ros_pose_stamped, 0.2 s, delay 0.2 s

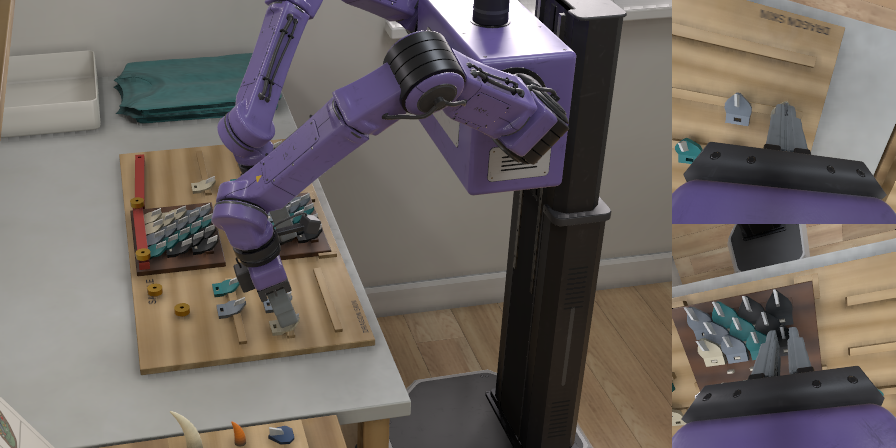R 421 56 45, -29 0 -96, 1 100 0, 16. L 466 301 36, -29 0 -96, -1 100 0, 2. Base. Camera 707 1709 1044, -19 -84 -51, -98 22 0
right_pose: {position: {x: 0.4211, y: 0.0561, z: 0.0449}, orientation: {x: -0.006, y: -0.989, z: 0.000, w: 0.148}}
right_gripper: {position: 0.0165}
left_pose: {position: {x: 0.4664, y: 0.3007, z: 0.0360}, orientation: {x: 0.003, y: -0.989, z: 0.000, w: 0.148}}
left_gripper: {position: 0.0025}
base: {forward: 0.0000, left: 0.0000, turn_left: 0.000}

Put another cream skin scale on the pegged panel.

right_pose: {position: {x: 0.4206, y: 0.0499, z: 0.0637}, orientation: {x: -0.006, y: -0.989, z: 0.000, w: 0.148}}
right_gripper: {position: 0.0465}
left_pose: {position: {x: 0.4658, y: 0.2917, z: 0.0625}, orientation: {x: 0.003, y: -0.989, z: 0.000, w: 0.148}}
left_gripper: {position: 0.0001}
